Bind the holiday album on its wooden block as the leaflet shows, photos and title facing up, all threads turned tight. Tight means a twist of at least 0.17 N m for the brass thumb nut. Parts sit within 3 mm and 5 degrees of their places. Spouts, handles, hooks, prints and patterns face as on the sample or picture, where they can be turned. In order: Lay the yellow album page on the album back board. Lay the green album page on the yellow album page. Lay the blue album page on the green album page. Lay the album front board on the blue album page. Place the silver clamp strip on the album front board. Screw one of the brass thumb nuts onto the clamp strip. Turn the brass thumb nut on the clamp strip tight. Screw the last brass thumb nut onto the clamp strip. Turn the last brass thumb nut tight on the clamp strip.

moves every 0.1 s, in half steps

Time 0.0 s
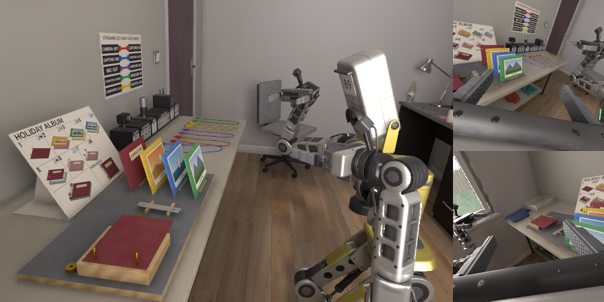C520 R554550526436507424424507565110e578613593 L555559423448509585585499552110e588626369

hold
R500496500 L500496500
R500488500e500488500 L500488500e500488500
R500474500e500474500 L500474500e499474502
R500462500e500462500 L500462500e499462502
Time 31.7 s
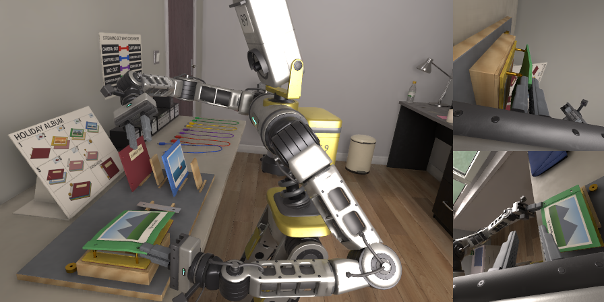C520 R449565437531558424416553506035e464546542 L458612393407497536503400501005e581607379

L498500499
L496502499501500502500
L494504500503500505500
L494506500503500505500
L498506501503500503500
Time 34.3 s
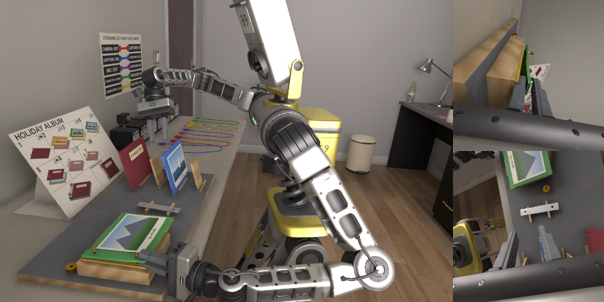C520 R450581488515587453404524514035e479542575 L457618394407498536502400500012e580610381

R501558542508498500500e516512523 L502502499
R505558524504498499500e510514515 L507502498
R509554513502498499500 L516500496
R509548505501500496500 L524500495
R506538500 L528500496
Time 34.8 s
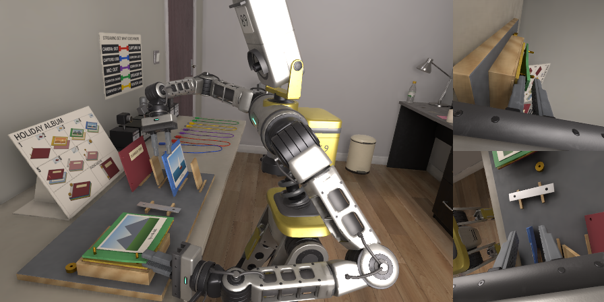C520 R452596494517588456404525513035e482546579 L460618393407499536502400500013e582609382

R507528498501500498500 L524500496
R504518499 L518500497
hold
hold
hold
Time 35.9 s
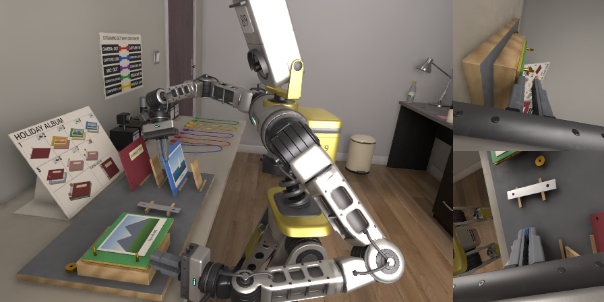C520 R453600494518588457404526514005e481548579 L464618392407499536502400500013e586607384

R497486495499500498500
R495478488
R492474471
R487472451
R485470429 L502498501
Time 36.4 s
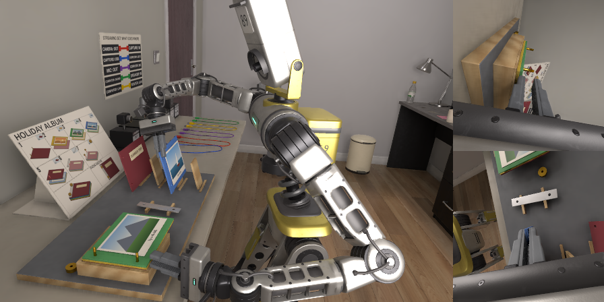C520 R451594488519588456405527513005e478546574 L464618392407499536502400500013e586607384

R483470414499500502500 L502490501
R481472405501500504500e460476422 L504480501501500502500
R482472401e464474415 L505472504501502504500
R482472401499502504500e469474410 L509466513501502511522
R484472404 L512462522501504519500
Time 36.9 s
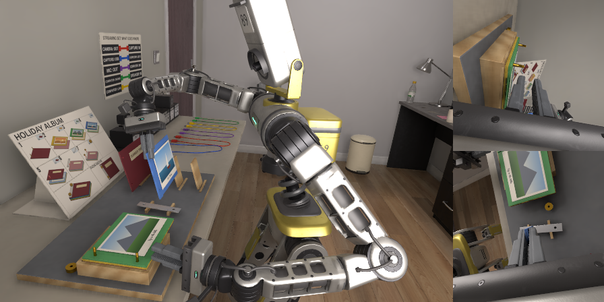C520 R446586463517589457404525514005e468540552 L465612394407495537506400500028e587607385

R488466409497502497500 L514464531501506525500
R495460415495502490500 L516468538501508532500
R502456426490504483500 L517472542501508534500
R511454439486504477500 L518474545501510534500
R514460452485504473500 L518474545500510535500
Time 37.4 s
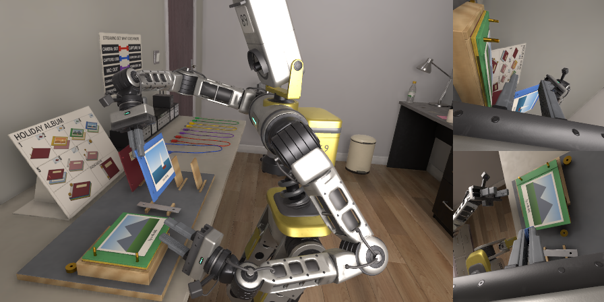C520 R446575442526583451408537514005e465539533 L469603404415470543533406498035e585615400

R515468463484506468500 L519474543500508535500
R515476471484506468500 L521474543501508534500
R514482479482504468500 L521474543501510534500
R513488483484504468500 L517476542501510532500
R511492484487504473500 L511476541502508530500
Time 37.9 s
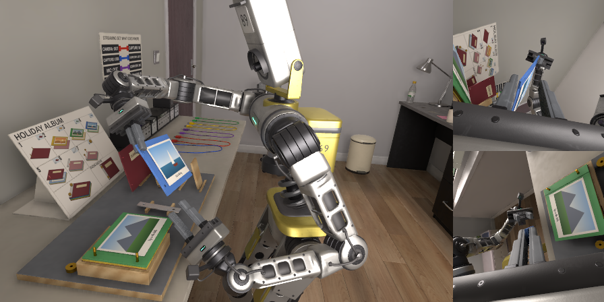C520 R450569434545564438423563510005e463546528 L475597415432445549560420494035e580621412

R508492488490504478500 L504474537500506523500
R507494491492502485500 L495474532500504515500
R504498495496502493500 L487474525500502508500
L482476520
R500498500 L483480516
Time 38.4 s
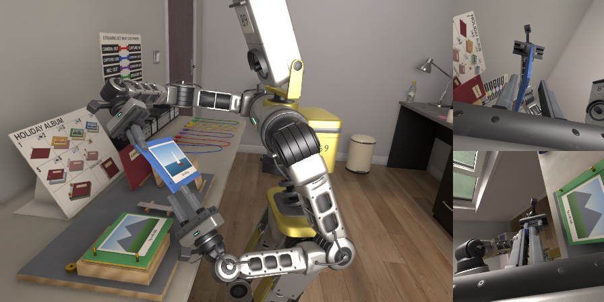C520 R452568432551555434432573508005e463550528 L473590423442437551570429492035e574624415

R500500500500500500500 L488488511
R500500500 L495494505
L498498501
hold
hold
hold
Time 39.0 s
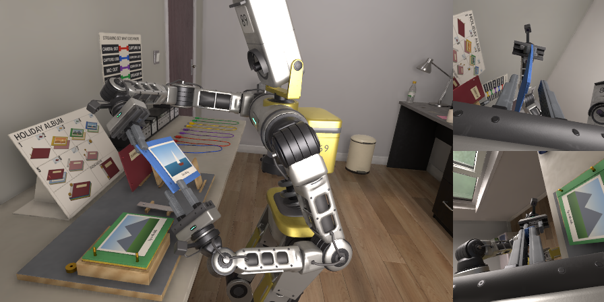C520 R452568432551555434432573508005e463550528 L471588425441437551570429492035e573625415

L501500498501502498500
L501498498
hold
hold
L500500500500500500465
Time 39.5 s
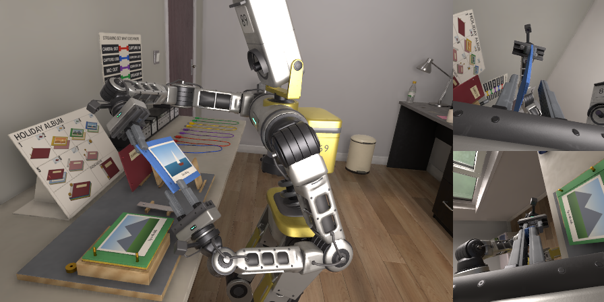C520 R452568432551555434432573508005e463550528 L471588425441437551569428491033e573624414

hold
hold
hold
R500500500500500500530
hold
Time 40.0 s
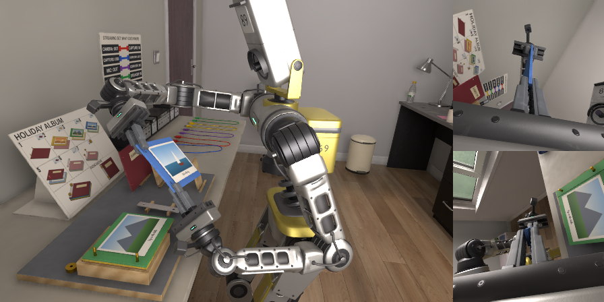C520 R452568432551555434432573508025e463550528 L471588425441437551569428491005e573624414

hold
hold
R499500502
R497496503 L502504499
R496494507 L505508495499500498500
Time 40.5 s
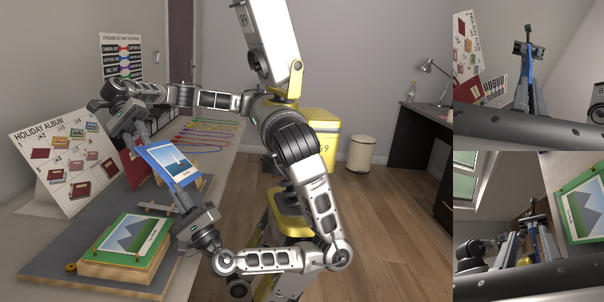C520 R451568433551555434432573508035e463549528 L471588424441437551569428491005e574624414

R492490512499500502500 L505512489500498494500
R489488518499500504500 L501516482499496489500
R489488518496502507500 L494520471499494483500
R492490512495502509500 L488522463499494475500
R496496507494504513500 L481522457500492471500
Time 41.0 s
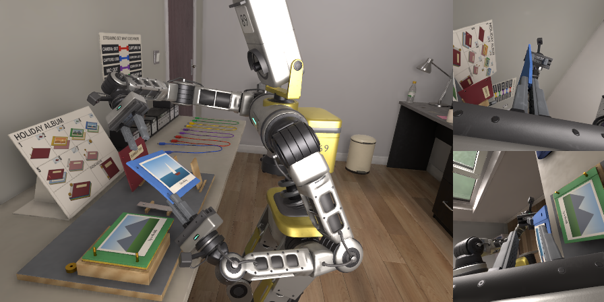C520 R449565436547556431428569507035e463548532 L470593417430448549557418494005e578622410

R499500504493506517500 L476522454499492468500
R501502502493506519500 L473522455497490466500
R504502501493504519500 L475522455497490466500
R504502501493504517500 L476524454499490466500
R501500502494504515500 L476524454499492466500
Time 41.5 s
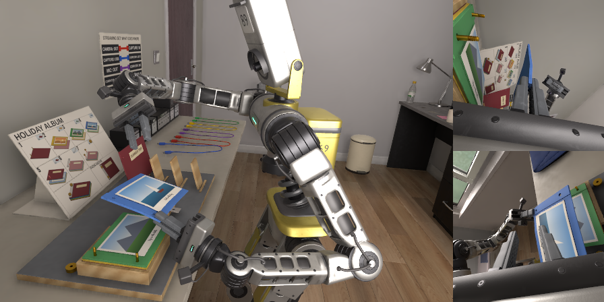C520 R449565437534558426418557506035e464548540 L463599405414473543529404499005e582616396

R499500502495502511500 L477524456499492468500
R500500500498502508500 L480528461498492472500
L485534466498492477500
R500500500 L489538472499494481500
L491538479500496485500
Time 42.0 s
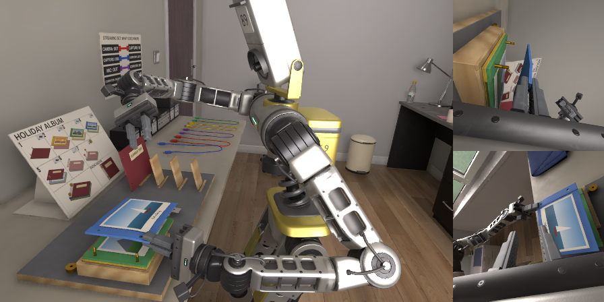C520 R449565437530558424415553507035e464547542 L459608396408494538507400501005e582608381

L494534486501498490500
L496524491500498494500
L499514496
L501508498
hold
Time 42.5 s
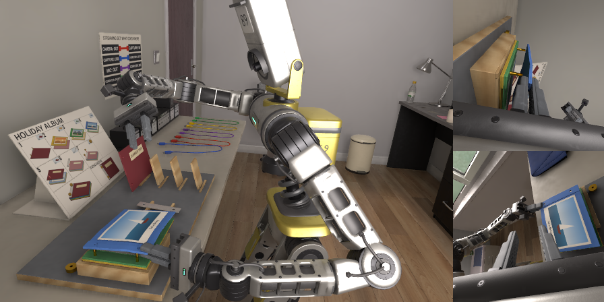C520 R449565437530558424415553507035e464548542 L459613394407497536503400501005e581607380

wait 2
L498500499
L494500500
L494504500
L494506500
L496506501
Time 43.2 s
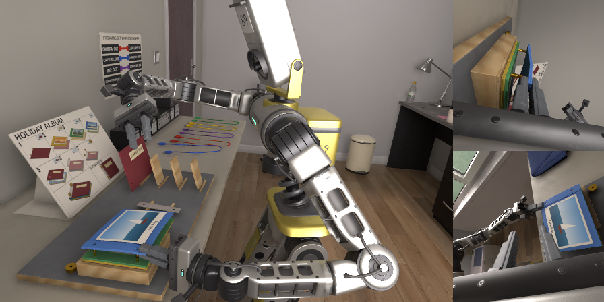C520 R449565437530558424415553507035e464548542 L457613394407497537503400501005e580608380

L498508499
L500510500
L502510501
hold
L500506500
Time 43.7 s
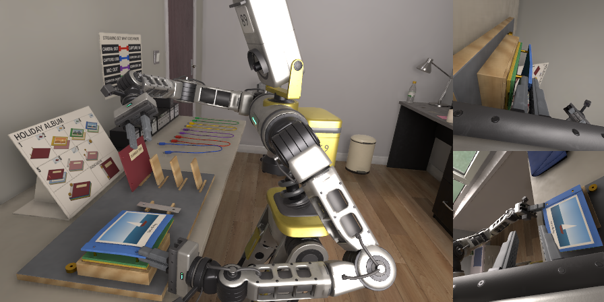C520 R449565437530558424415553507035e464548542 L457615394407497536504400501005e580609381

hold
L500502500
hold
hold
R495504511501500502500 L500500500501500498500
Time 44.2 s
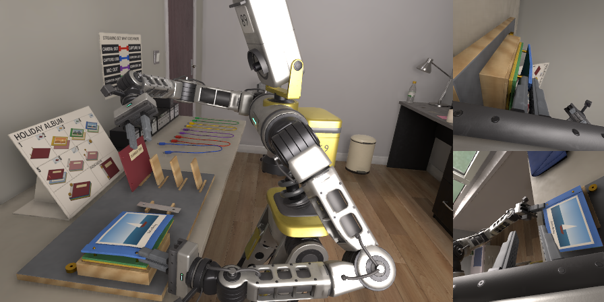C520 R449565437530558424415553507035e464548542 L457616394407497536503400501005e580609381

R485506525505500505500 L500502500
R471510544509500511500 L500506500499500496500
R460516561512498516500e509480527 L500508500498500493500
R450520579517498520500e511482534 L500506500
R446520588519498522500e511486534 L500504500499500498510
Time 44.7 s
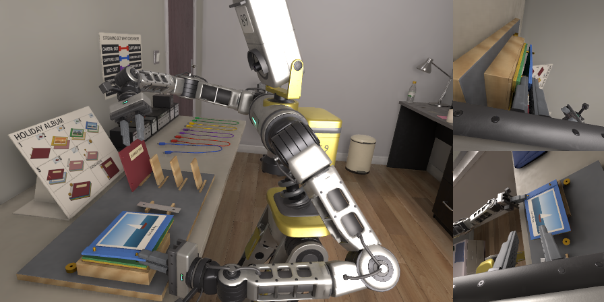C520 R439569452522569431409540511035e466545548 L457617394407501536499400502005e580607379

R441522591521498523500 L500500500499500498508
R440524593521498523500 L500500500
R440522593521500523500
R440520593520500524500
R441522591520498524500
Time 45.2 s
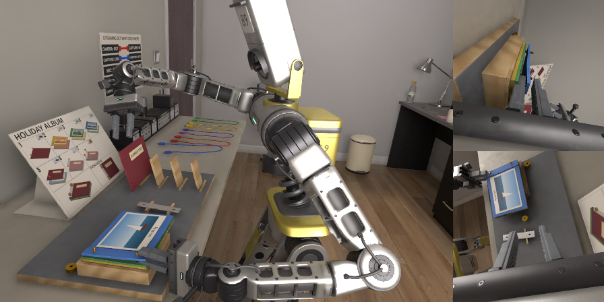C520 R423575477506584445402516515035e469542557 L457617394407502537499400503012e580607378

R441522589521498523500
R449530583518498516500 L500504500
R458538573514498508500 L502502499
R475550559511498497500 L507500498
R487556544505500489500 L515500498
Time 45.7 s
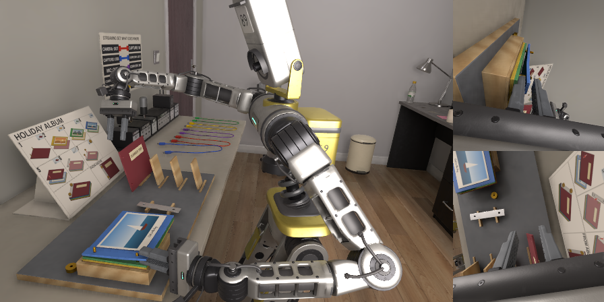C520 R412585497501590457401507514035e471544562 L458616394407502537499400503013e580606378

R501560527503500482500 L524500496
R508558515500500479500e493520490 L526500495
R512550503497500480500e489522487 L524500495
R510540501498500485500e493520490 L518500497
R509528498499500489500 L509500498
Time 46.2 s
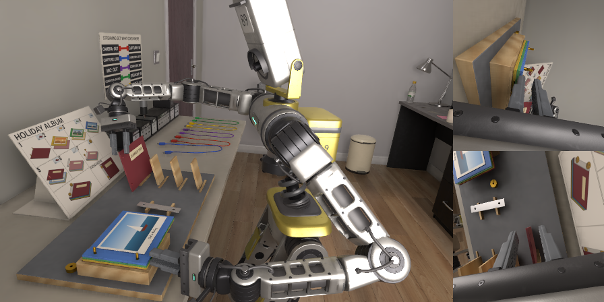C520 R414598500515589456404523514035e469551559 L464616393407503536498400503013e586604381

R505518497500500492500
R502508499499500496500 L500500500
hold
hold
hold
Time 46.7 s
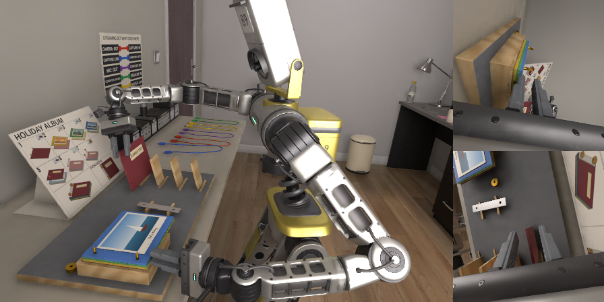C520 R415600499518588456404526514035e468552558 L464616393407503536498400503013e586604381

R500500500500500500465
hold
hold
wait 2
R498496499
R497490497
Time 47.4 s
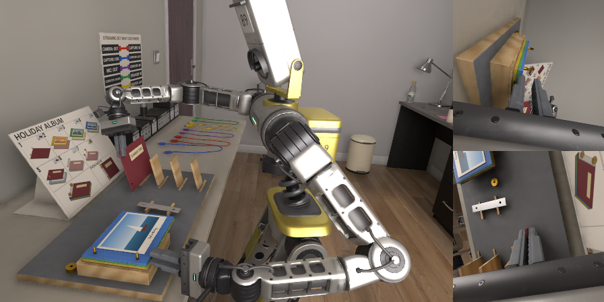C520 R415600499518588456404526514003e468552558 L464616393407503536498400503013e586604381

R495480488501500502500
R495474476
R495470451502500507500
R495468430501500511500
R496468412502498515500
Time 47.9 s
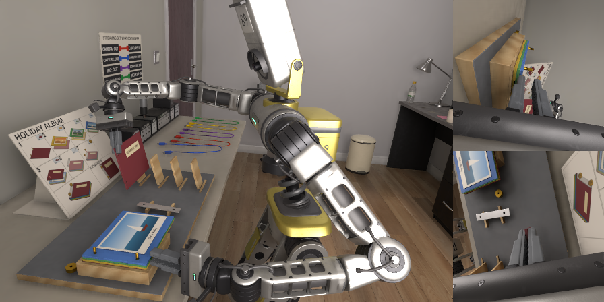C520 R413593490513589457403521514003e466549553 L464616393407503536498400503013e586604381

R497468401504500516500
R496470397503500518500 L502494499
R498470398501500517500 L504486501
R503468401501500513500 L505474504501500504500
R511466403500502508500 L506466508502502509522
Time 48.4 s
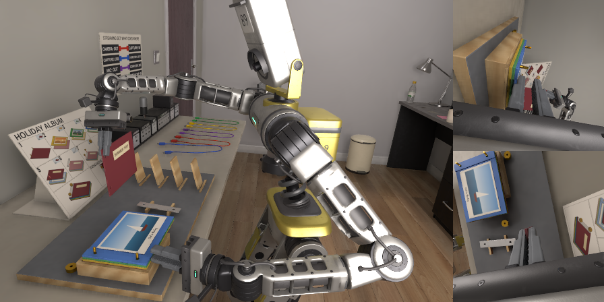C520 R413585463501591459401507514003e464543536 L465613393407502536499400503013e587603381

R529464413496502499500 L510464517502504515500
R549462424493502488500 L513464527502506523500
R564460437488502476500 L515468535502508530500
R574462446486502469500 L518474540501508534500
R573468456487502467500 L517476542502508536500
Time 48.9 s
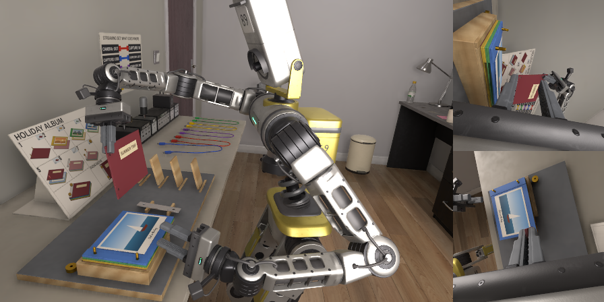C520 R427575443512587452404522515003e464540526 L468605400411481541521402501035e587611394

R566476465485504465500e499502498 L519474543502508536500
R558484471485504465500e497512503 L519476543502510536500
R552488477485502465500 L520478541503510534500
R550490479485502465500 L519478543503510534500
R547492480487504467500 L520478541503510534500
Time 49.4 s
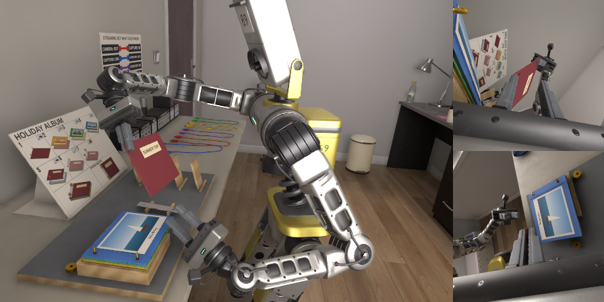C520 R443570436537572440416553513003e463544526 L473598412426453547552415496035e582619409

R545492482488504470500 L516476540501508532500
R540492484489502472500 L508476538501506527500
R528494489491500479500 L499474533501506519500
R516496494493500488500 L490474528501504513500
R507498496 L485476525500502506500
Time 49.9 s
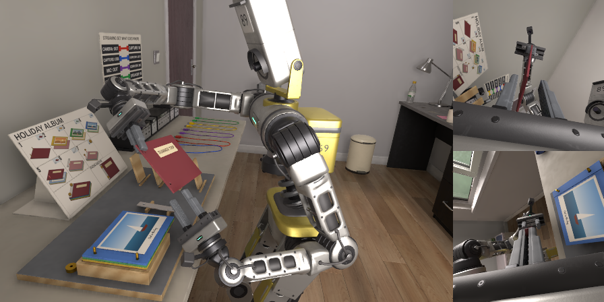C520 R452568432549557434430571509003e463550528 L474592421441437551569428492035e576623415

L482478520
R500500500501500498500 L486484513
L490490507
hold
hold
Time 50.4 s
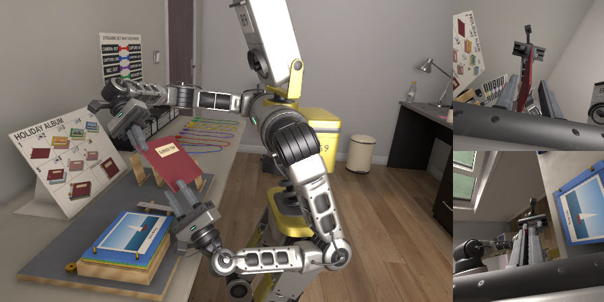C520 R452568432550556434431572508003e463551528 L471588425441437551569429491035e573625415

hold
hold
L500500500500500500465
hold
hold
hold
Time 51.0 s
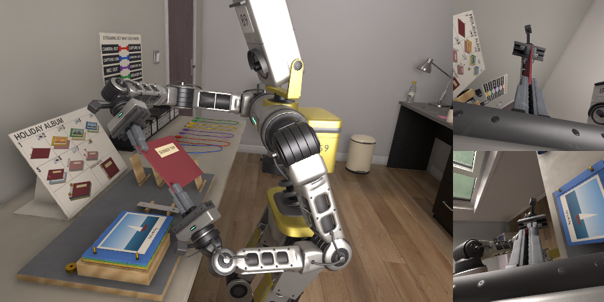C520 R452568432550556434431572508003e463551528 L471588425441437551569428491004e573625415

R500500500500500500531
hold
hold
hold
L502500501
R497496503 L504504499
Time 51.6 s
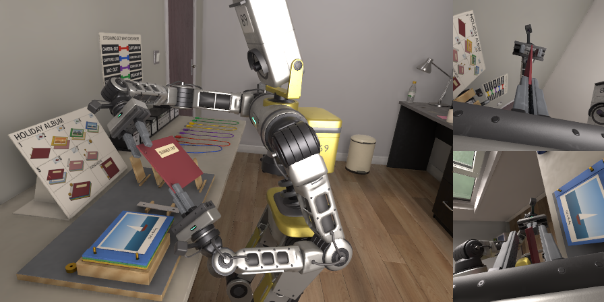C520 R452568432550556434431572508034e463551528 L471588425441437551569428492004e573624415

R496494507 L505506495
R492490512499500502500 L504512487502498494500
R489488516499500504500 L502516480499496487500
R489488516498502506500 L494520471499494481500
R492490512495504509500 L486522463499494475500
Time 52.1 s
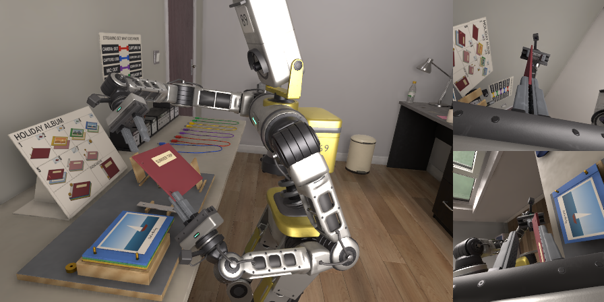C520 R449566435547557432429570508034e463549531 L471592419433444549561421494004e577623413

R495494509494504515500 L479522457498492470500
R498498506493504517500 L477520456499492466500
R501500502491504518500 L475520455499492466500
R502502501491504518500 L475520455499492466500
R501502502493504517500 L476522454497490466500
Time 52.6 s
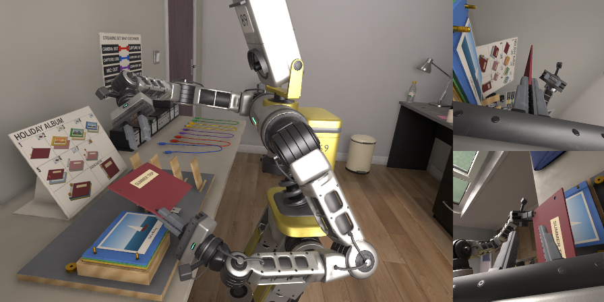C520 R449565437535558426419558506034e463549538 L465598407416469544535406499004e581618400

R501502502494504513500 L476524454497490466500
R502500501495504509500 L477524456499492468500
R500502500496502505500 L480526459500492471500
L485532466499492475500
L487536471498494479500
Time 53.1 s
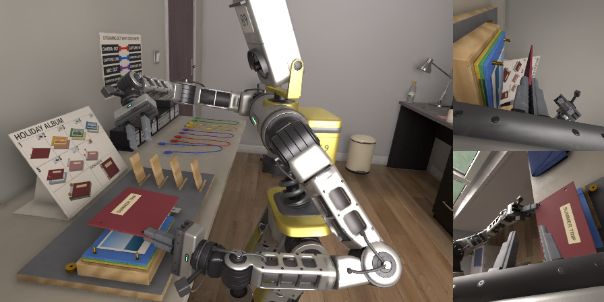C520 R449566437530557424415553506034e464550542 L460606397408493538508400502004e583608381

L491538479500496485500
L496534484501498490500
L498524491e497504503
L497516495499500496500e497506503
L499508498e499504502
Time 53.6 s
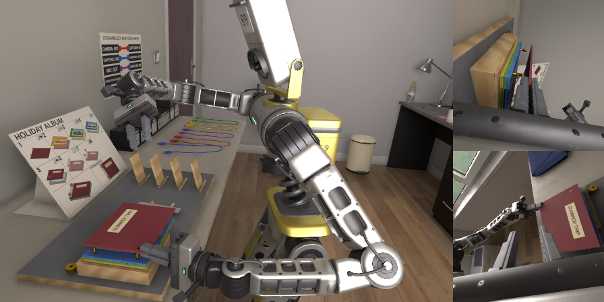C520 R449566437530557424415553506034e464550542 L458613393407501537500400503004e582606378

hold
hold
hold
L498500501
L496502501501500498500
L494504500
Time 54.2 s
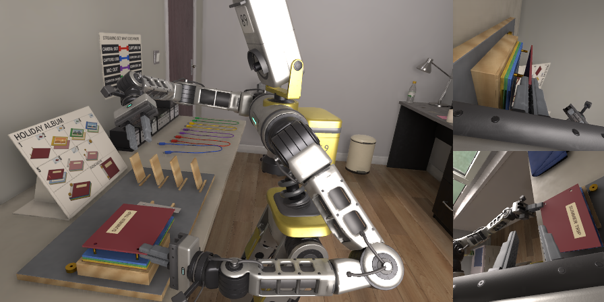C520 R449566437530557424415553506034e464550542 L458613393407502537499400503004e581606378

L493506502499500498500
L494506500
L498508499501500498500
L500508500
L501508502
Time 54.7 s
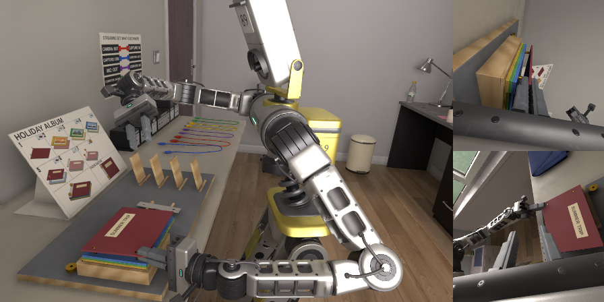C520 R449566437530557424415553506034e464550542 L457615394407503537498400503004e580606376

L500506500
L500504500
hold
hold
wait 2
L500500500501500498500
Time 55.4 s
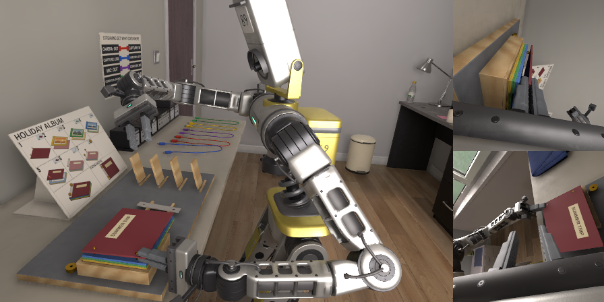C520 R449566437530557424415553506034e464550542 L457616394407503537498400503004e580606377

hold
L500502500499500496500
hold
L500502500501500498510
hold
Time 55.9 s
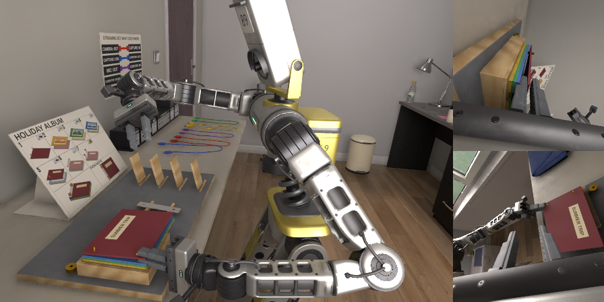C520 R450566437530557424415553506034e464550542 L457615394407505537496400503013e580604375

L500502500499500498500
hold
R500500500
L501504498
L502502499
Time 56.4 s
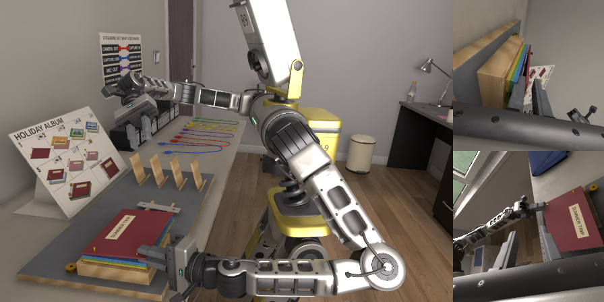C520 R450566437530557424415553506034e464550542 L457615394407506536495400503013e580604374

L509502498
L515500498
L524500496
L529500494
L524500495
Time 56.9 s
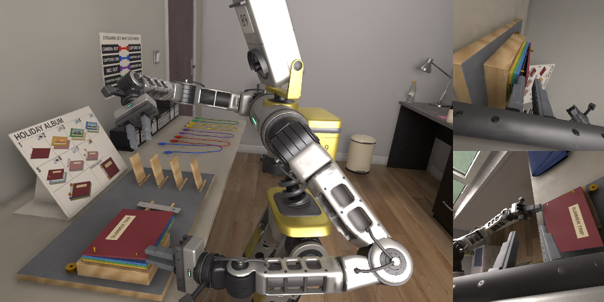C520 R450566437530557424415553506034e464550542 L462615393407507536494400503014e584602376

L518500497
L511500499
hold
hold
hold
Le500508508
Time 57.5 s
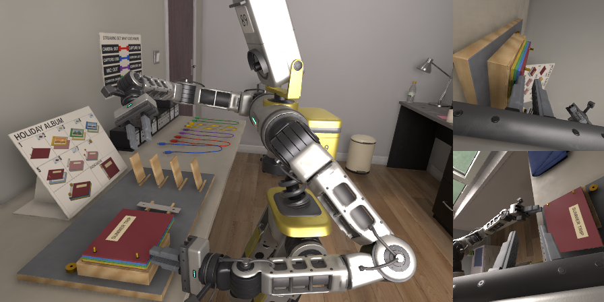C520 R450566437530557424415553506034e464550542 L464615392407507536494400503014e586601378

Le499524527
Le498536543
Le493542554
Le489546559
Le483548566
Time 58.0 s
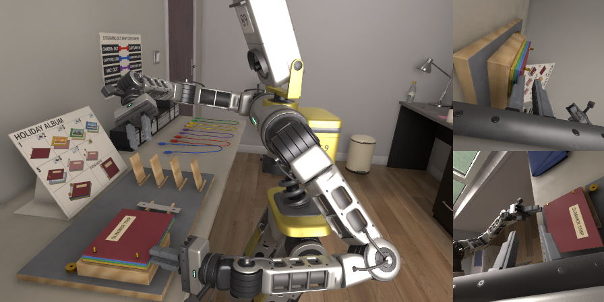C520 R450565437530557424415553506034e464550542 L464615392407507536494400503014e585611389

Le476546570
Le469544572
Le462544574
Le468532555
hold
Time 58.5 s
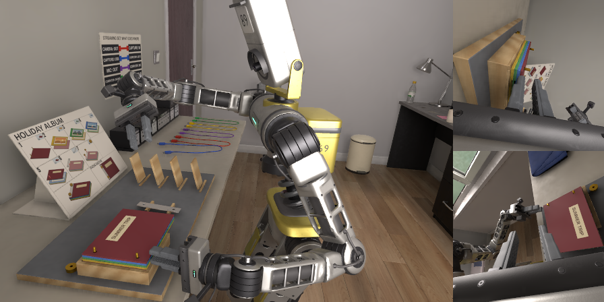C520 R450566437530557424416553506034e464550542 L464615392407507536494400503014e577622407

hold
hold
R504498509 L499492502496502499500
R509496519498502501500 L499480504492504498500
R518494538493504504500 L496464507487508496500
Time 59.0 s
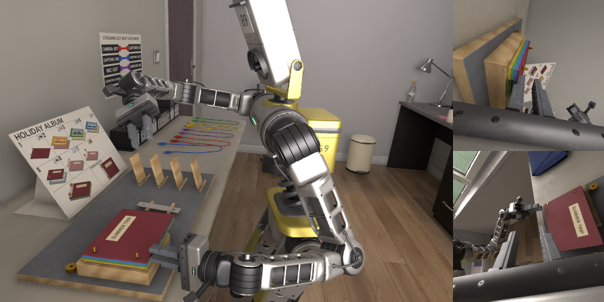C520 R450565439530557423415553506034e464550545 L464613393408508538493400506014e577622406

R526492555490504505500 L495452511481512495531
R530488569488504505500 L488448520475516493500
R535486574488504507500e540508594 L482452526471516492500
R538486577488504507500 L473464536469518491500
R538486579486504506500 L468478545469518491500
